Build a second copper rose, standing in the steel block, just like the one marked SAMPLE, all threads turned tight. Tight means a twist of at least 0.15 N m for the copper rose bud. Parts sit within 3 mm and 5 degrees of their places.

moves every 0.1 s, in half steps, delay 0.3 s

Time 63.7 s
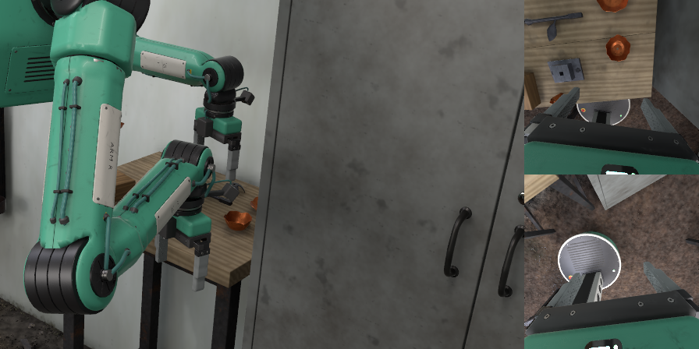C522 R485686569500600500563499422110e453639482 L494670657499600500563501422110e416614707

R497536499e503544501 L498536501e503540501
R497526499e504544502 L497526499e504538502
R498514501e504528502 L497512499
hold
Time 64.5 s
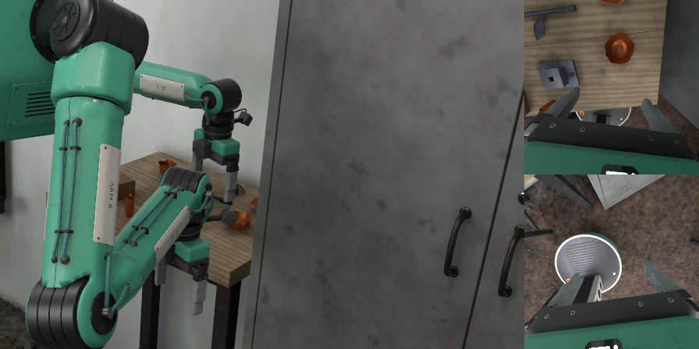C522 R485698569500600500563500422110e454653482 L494682657499600500563501422110e416628707

L497502499500498500500
L495510503494492502500e495498506
L491522508486480500500e484494516
L488534518477464502500e469490526
R497498499 L484544526468450503500e458486534
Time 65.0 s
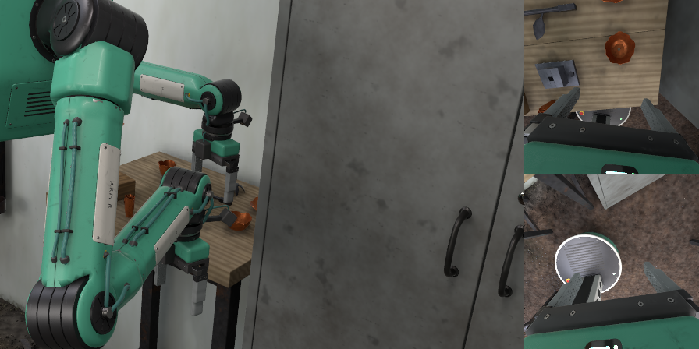C522 R485698569500600500563499422110e454653482 L494682657499600500564501423110e416628707

L485548537460434506500e447482539
L489544551457420505500e439478542
L495540569455406505500e431474545
L499532590455398505500e426472544
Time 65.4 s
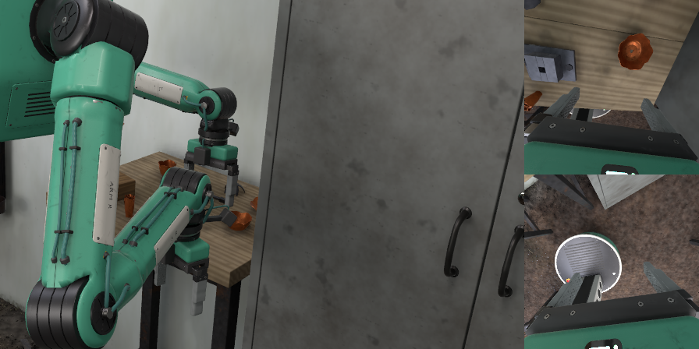C522 R485698569500600500563500422110e454653482 L492689660499599485580491440110e410626712

L503524613456392504500e425470540
L504516626462396502500e431470533
L502512633466402499500e436472527
L497508633474414498500e443476523
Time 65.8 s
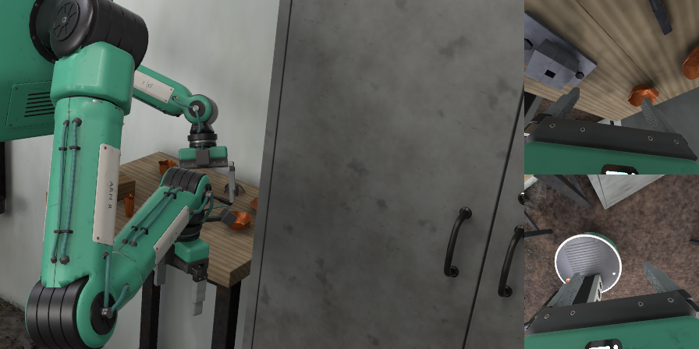C522 R485698569500600500563499422110e454653482 L491698673514590459599486504110e397621721

L488506627484434499500e454478517
L491500582489458498500e472486509
L494498541494478499500e486494505
Le497498502
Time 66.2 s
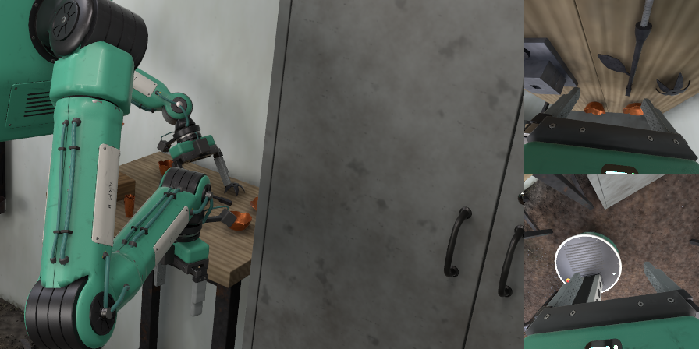C522 R485698569500600500563500422110e454653482 L491700702547579460567497574110e384615727

hold
hold
hold
hold
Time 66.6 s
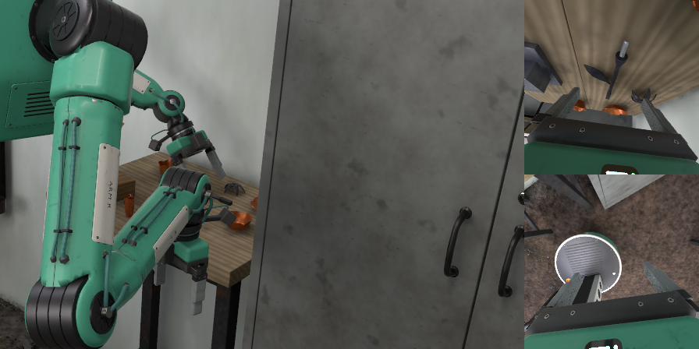C522 R485698569500600500563499422110e454654482 L490701710553577464555500583110e379614728

L499498498
hold
L499496496
hold
hold
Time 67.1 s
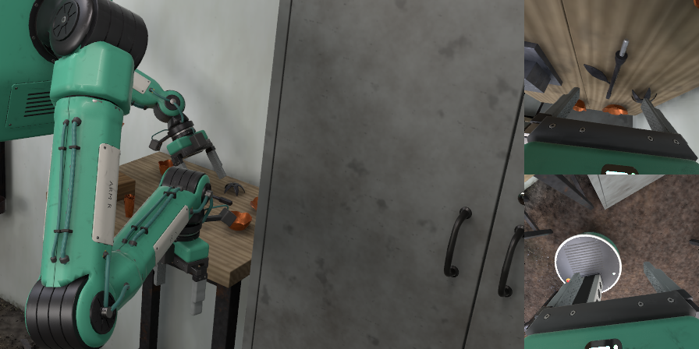C522 R485698569500600500563499422110e454654482 L490701710553577464556500583110e380613728

hold
L499500498500500500460
L499504496500500500460
L503506493499500498460
L503506493499500498460
L504506495500500500460
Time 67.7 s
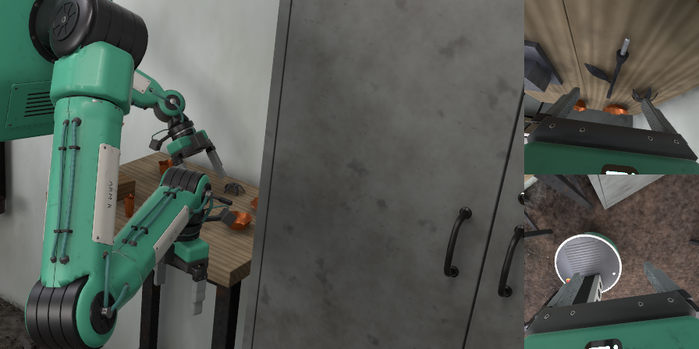C522 R485698569500600500563499422110e454654482 L490701710553577464556500583110e380613728

L505508494
L505508494
L504506495
L504506495
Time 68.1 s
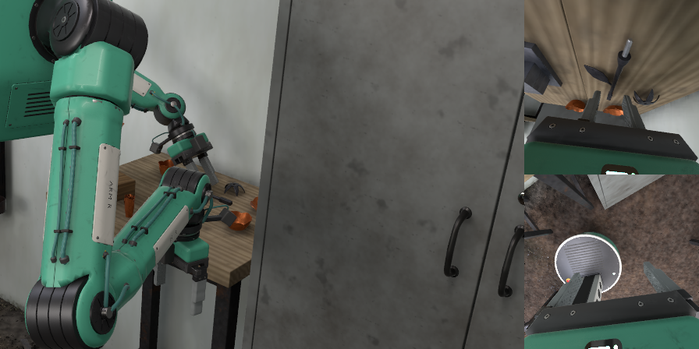C522 R485698569500600500563499422110e454654482 L491702709553576464556500583039e380615728

L505506494
L505506494
L505506494
L504508495
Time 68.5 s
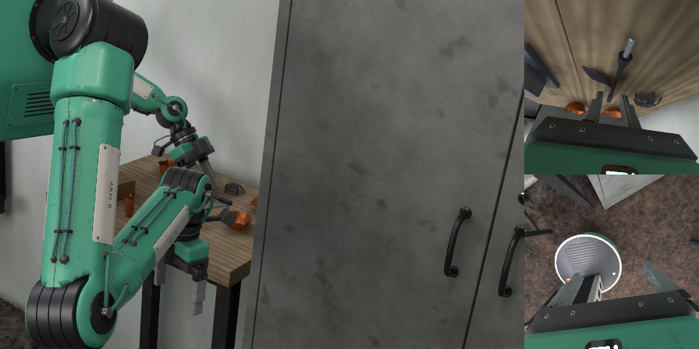C522 R485698569500600500563499422110e454654482 L492704708553577464556500583030e382616727

L504506495
L505506497
L505506494
L504504495
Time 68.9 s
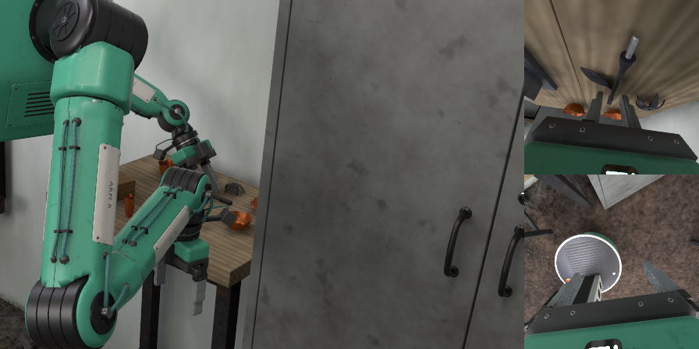C522 R485698569500600500563499422110e454654482 L494706707553577464556500583030e384617726

hold
hold
hold
hold
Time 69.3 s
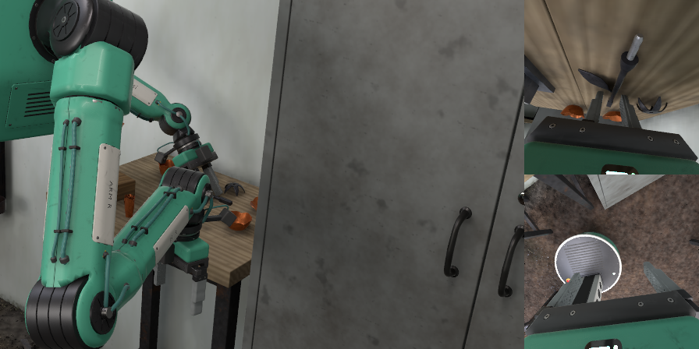C522 R485698569500600500563499422110e454654482 L495707706553577464556501583030e385618725

L499500498502502499470
hold
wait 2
L500496500
L500488500
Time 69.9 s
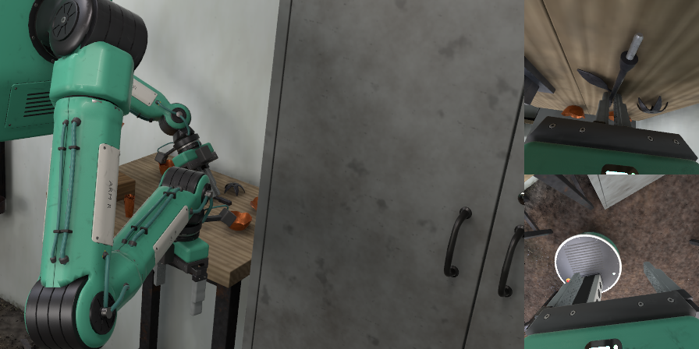C522 R485698569500600500563499422110e454654482 L495707706553576464557500582009e385619725

L499474498503502501500
L496456498511506502500
L494440495521512505500
L491434494527518508500
L489436495530522508500
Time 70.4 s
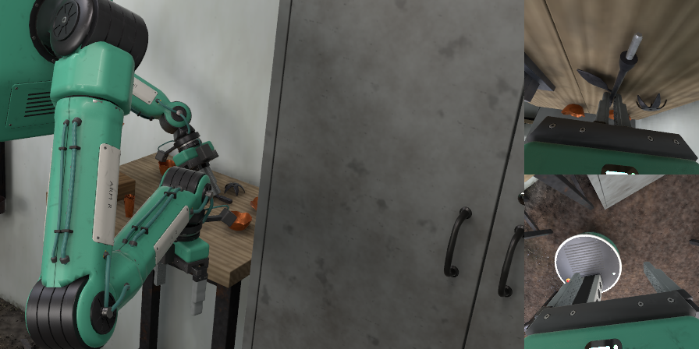C522 R485698569500600500563499422110e454654482 L495706707553577464557499582008e385617726

L488440494531524510500
L485446493533524509500
L487450492533522509500e520446511
L487452492533522509500
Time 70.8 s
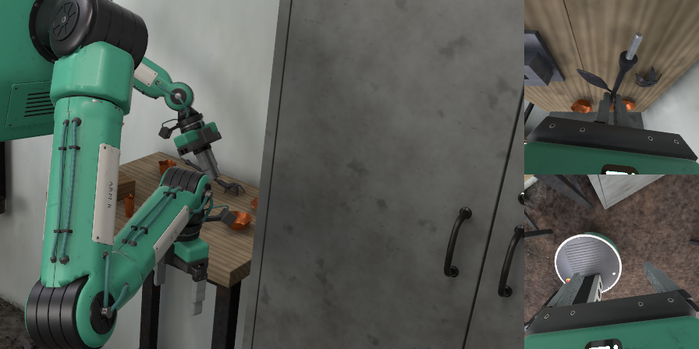C522 R485698569500600500563499422110e454654482 L494693706546585473566488574008e386604731

L486452490533522509500
L483456490533522509500
L483456490533522509500
L484458487533522509500
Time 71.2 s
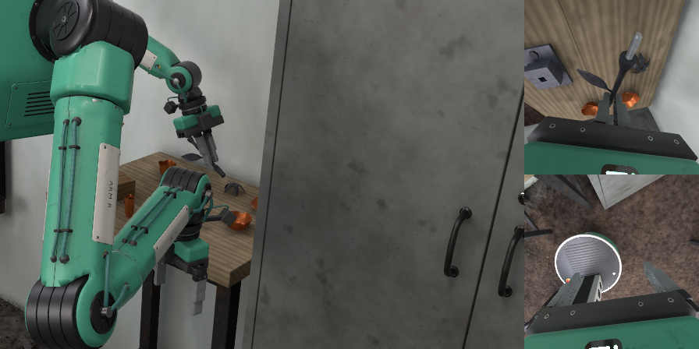C522 R485698569500600500563499422110e454653482 L491683705537592487578477558008e389593734

L483460485533522509500
L481464484533522509500
L480464482533522509500
L475470478533522509500
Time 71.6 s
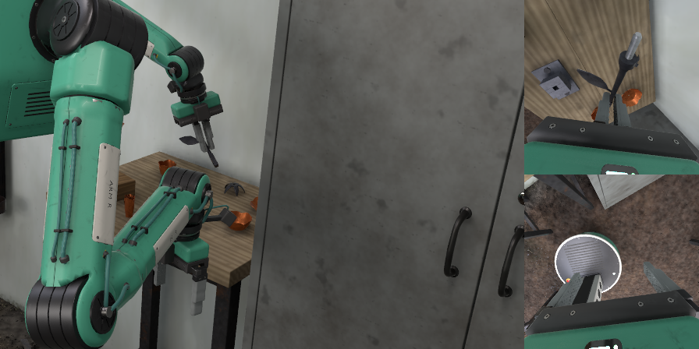C522 R485698569500600500563499422110e454653482 L488674703531595504588470538008e392585734

L473476475532522507500e533474492
L471484472533522509500
L472494471533522509500
L472506471533522509500
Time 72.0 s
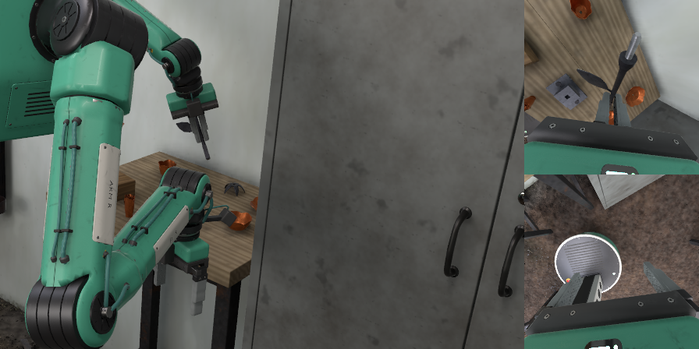C522 R485698569500600500563499422110e454653482 L484667700527594521594469516008e397580734

L472516471533522509500
L473522472533522509500
L476528475532522507500
L476534475532522507500
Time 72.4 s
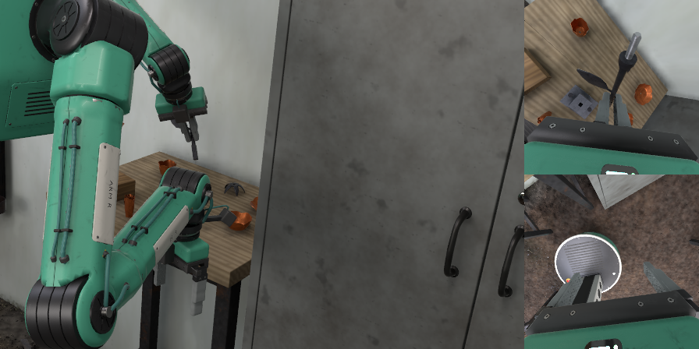C522 R485698569500600500563499422110e454653482 L479666695527589536596473496008e404577732

L476540475533520509500
L476544475533520509500
L477548474532520507500
L477544474526518506500
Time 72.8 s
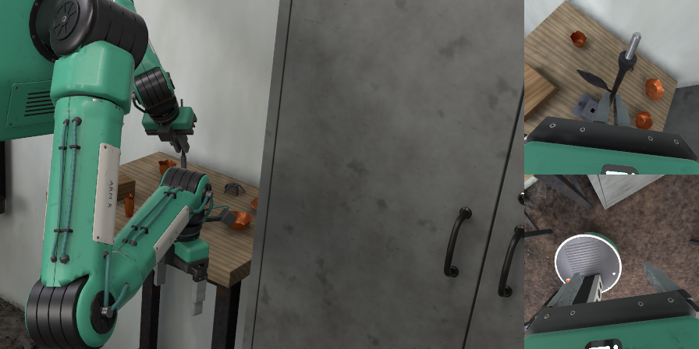C522 R485698569500600500563499422110e454653482 L474672689529579554595483473008e415581727

L480530478518512505500
L486514487509506503500
L494504495
hold
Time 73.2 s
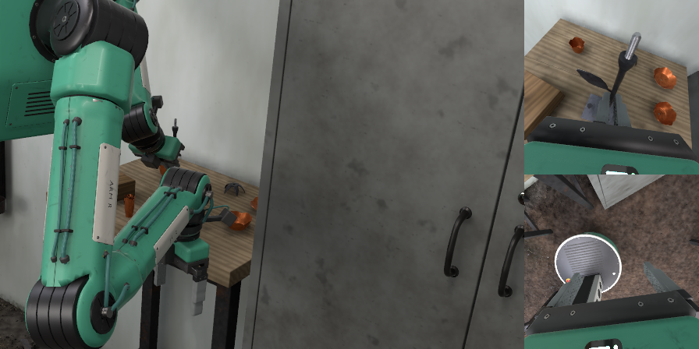C522 R485698569500600500563499422110e454653482 L469682684534568565590496457008e427590719

hold
hold
hold
L496498501
hold
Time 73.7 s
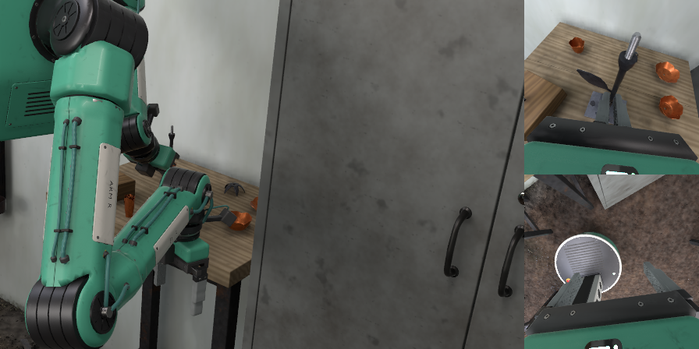C522 R485698569500600500563499422110e454653482 L468684682535565567589499455008e429592717

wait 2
L500500500502502499500
L501504502502504499500
L499506503
L499508503500504500500
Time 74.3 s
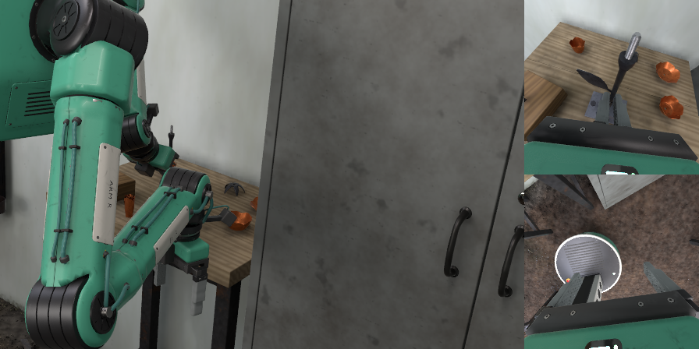C522 R485698569500600500563499422110e454653482 L467684682535566567589499455008e429592717

L498508501501504502500
L499508498
L499510498
L499510498
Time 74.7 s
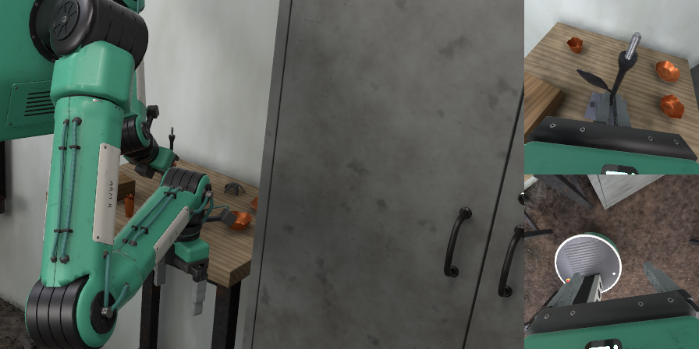C522 R485698569500600500563499422110e454653482 L468685683537565567588499453008e429592717

L497510499
L497510499
L497510499
L497508499
